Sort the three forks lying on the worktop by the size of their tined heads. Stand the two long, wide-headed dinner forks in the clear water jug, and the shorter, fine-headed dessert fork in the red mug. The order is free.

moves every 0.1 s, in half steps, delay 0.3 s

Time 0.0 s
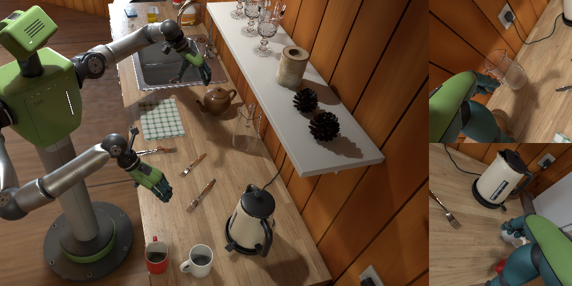C546 R470742419500600500597500475096t515488623i521606624m504606625r487607622l472604602e375723388 L498716541500600499403500525096t515512623i521394624m504394625r487393622l472396602e447711616

hold
Lm500502500
Li498500500m500519499r500511501l500502501
Li496500500m500544485r500542494l502524507
Li495500500m502555462r502563467l506554496
Lm502541456r503551448l507561468
Li498500500m502518469l505539455
Ll501512464
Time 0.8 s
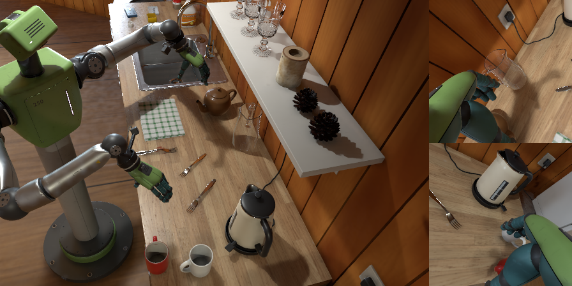C546 R470742419500600500597500475096t515488623i521606624m504606625r487607622l472604602e375723388 L498716541500600499403500525086t515512623i518395624m504428617r487422620l473411608e447711616

Lm500501494l500500486
Li500501500m500500495r500499495l500499494
L497508497t500494501i500506501
L493518489t500489501i500511501e507522494
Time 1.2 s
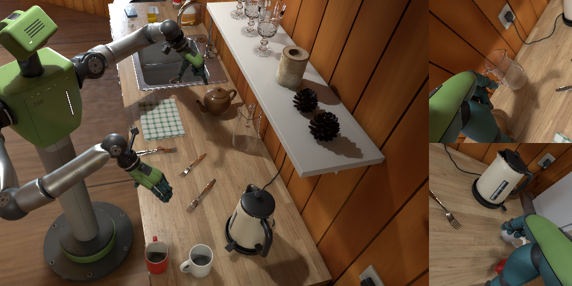C546 R470742419500600500597500475096t515488623i521606624m504606625r487607622l472604602e375723388 L498716541500600499403500525072t515512623i516395624m506457579r490460571l478462564e447711616

L490532482500506500500t500488501i500514498r500500499e513546487
L485546479500514500500t500489499i499514492e517576478
L482560473500522500500t500489494i500514485
L481566470500528500500t500487485i501512485
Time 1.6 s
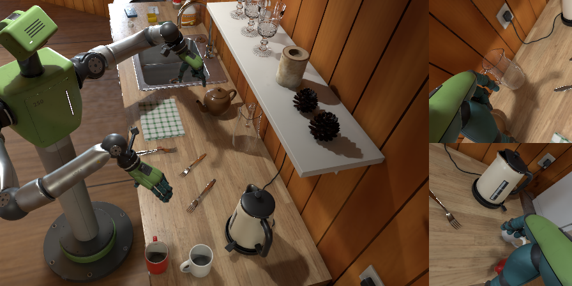C546 R470742419500600500597500475096t515488623i521606624m504606625r487607622l472604602e375723388 L498718540501600499403501525059t515504624i516404625m506456574r490459566l478461560e448714616

L478572466500532502500t500489484i501510491
L478574466500534502500t501491488i501503497
L480572468500534500500t500496495i500503500
L480572468500534500500t500497498
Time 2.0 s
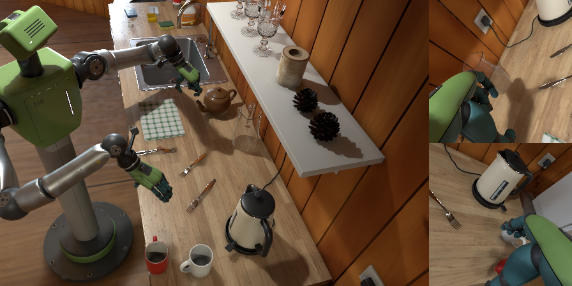C546 R470742419500600500597500475096t515488623i521606624m504606625r487607622l472604602e375723388 L494732533500600499409501542033t516488615i516423609m506456574r490460566l478461560e450732610

L480572468500534500500i500501499
L482570467500534500500t501494499i501505498m500500499r500500499l501499498
L482572467500534500500t501498500i500501500m501500500r500501500l501500500
L483572471498532500500t500497500i500503500m500500499r500500499l500500499
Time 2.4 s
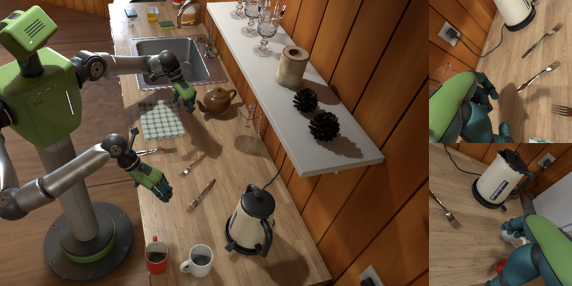C546 R470742419500600500597500475096t515488623i521606624m504606625r487607622l472604602e375723388 L489748526500600500423500564025t516482606i516427608m506456574r490460566l478461560e447747607

L483574471498534500500t500494498i501506498m500500497r500500497l500500498
L484572473500534500500t500501500i500498500m500500501r500499500l500500501
L486572473500534500500r500500501l500500501
L486572476500532500500t500504501
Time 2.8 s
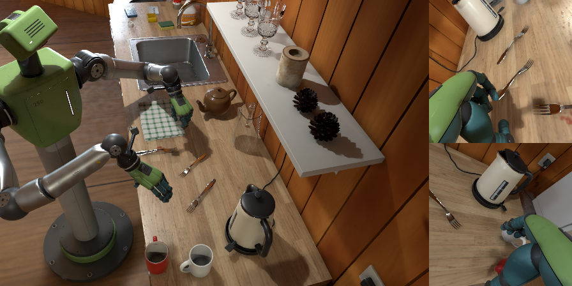C546 R470742419500600500597500475096t515488623i521606624m504606625r487607622l472604602e375723388 L486764519500600499442500581020t516478606i517430607m506456573r490460566l479461559e441757606

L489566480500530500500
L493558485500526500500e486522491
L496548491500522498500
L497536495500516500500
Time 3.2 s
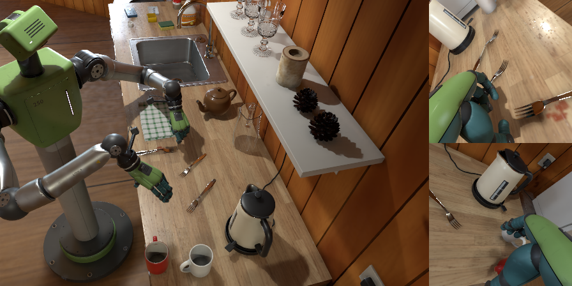C546 R470742419500600500597500475096t515488623i521606624m504606625r487607622l472604602e375723388 L483779514500600500464500593022t516479606i517427607m506456575r490460566l479461560e438762605

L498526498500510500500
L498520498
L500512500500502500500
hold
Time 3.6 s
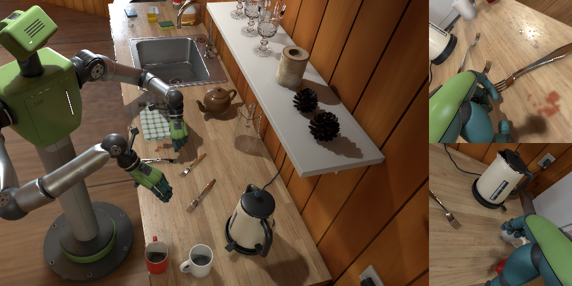C546 R470742419500600500597500475096t515488623i521606624m504606625r487607622l472604602e375723388 L482789512500600500478500598022t516479606i517427607m507456575r490460566l478461560e436766603

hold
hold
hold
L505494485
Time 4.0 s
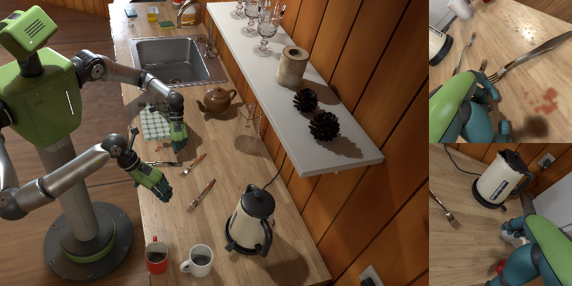C546 R470742419500600500597500475096t515488623i521606624m504606625r487607622l472604602e375723388 L482791512500600500480500598022t516479606i517427607m507456575r490460566l478461560e435766603

L513488466500502500500
L523492437498510500500
L528496418498518500500
L526500424500518500500
L518502443500514500500
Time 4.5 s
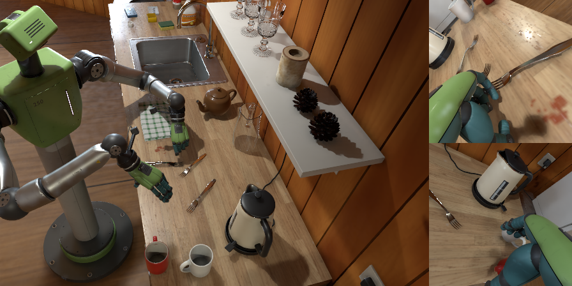C546 R470742419500600500597500475096t515488623i521606624m504606625r487607622l472604602e375723388 L484789507500600500481500598022t516479606i517427607m507456575r490460566l478461560e438767600

L509506465
L504508481500502498500
L502506491
hold
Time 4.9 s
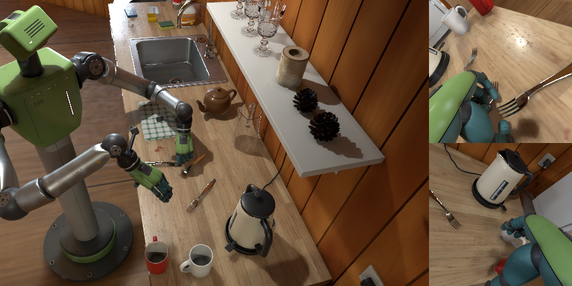C546 R470742419500600500597500475096t515488623i521606624m504606625r487607622l472604602e375723388 L489790492500600500493500600022t516479606i517427607m507456575r490460566l478461560e448769584

hold
L500500500
hold
L500504502
L500506502
L500508502
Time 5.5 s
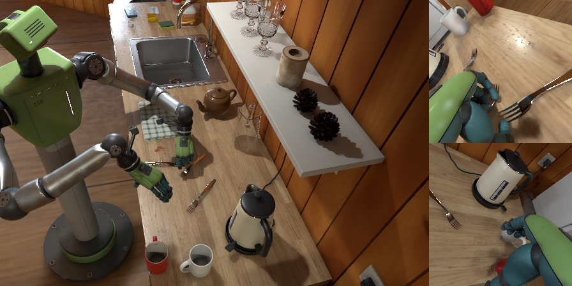C546 R470742419500600500597500475096t515488623i521606624m504606625r487607622l472604602e375723388 L490791490500600500493500600022t516479606i517427607m507456575r490460566l478461560e449770582

L500508502
L498508502
L500508502
L500508502
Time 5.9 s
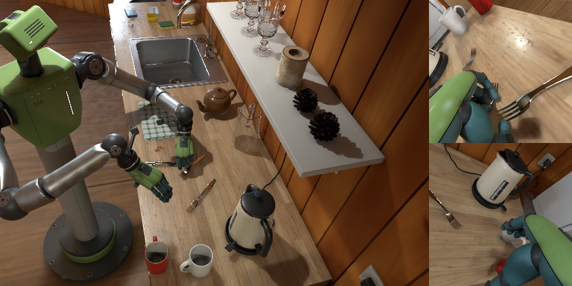C546 R470742419500600500597500475096t515488623i521606624m504606625r487607622l472604602e375723388 L490792491500600500493500600022t516479606i517427607m507456575r490460566l478461560e449770582

L500510500500500502500
L500510500
L500510500
L500510500
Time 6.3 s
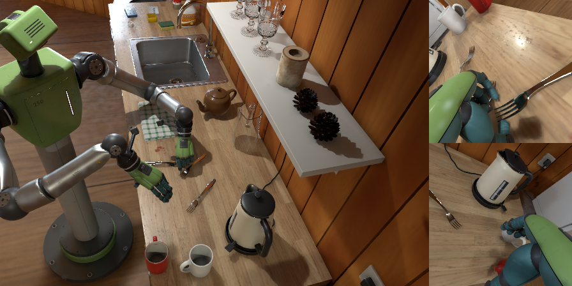C546 R470742419500600500597500475096t515488623i521606624m504606625r487607622l472604602e375723388 L490794491500600500493500600022t516479606i517427607m507456575r490460566l478461560e448771583

L500510500
L500510500
L500510500
L500498500
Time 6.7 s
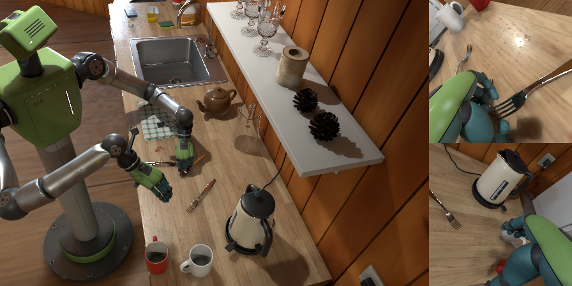C546 R470742419500600500597500475096t515488623i521606624m504606625r487607622l472604602e375723388 L490796491500600500493500600022t516479606i517427607m507456575r490460566l478461560e447771583

hold
L500500500
hold
hold
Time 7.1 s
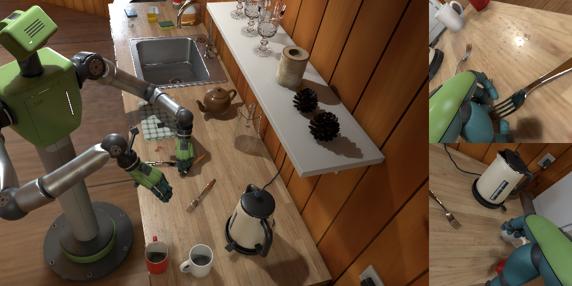C546 R470742419500600500597500475096t515488623i521606624m504606625r487607622l472604602e375723388 L490796491500600500493500600022t516479606i517427607m507456575r490460566l478461560e447772583

hold
Lt500496500i500504500
L498500500t500495500
Lt501496500i501505500
Lt501498500i501504500
Lt500499500i500504500
Lt500498500i500504500
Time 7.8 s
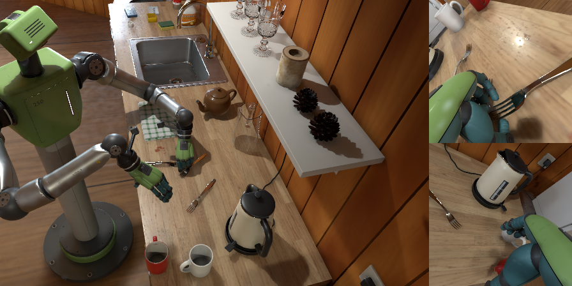C546 R470742419500600500597500475096t515488623i521606624m504606625r487607622l472604602e375723388 L490796491500600500493500600018t516476606i517430607m507456575r490460566l478461560e447771583

Lt500497500i500504500
Lt500497500i500504500
Lt500499500i500502500
Lt500498499i500502499m500500499
